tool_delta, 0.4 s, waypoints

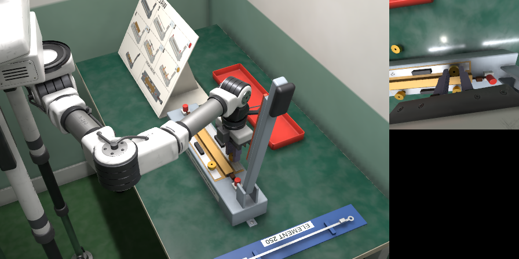R 76 963 916, 0 100 0, 52 0 -85, 24. Base. Camera 1055, -2 69 73, 100 3 0

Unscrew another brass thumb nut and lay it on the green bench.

R500500498500500486494 B500500500
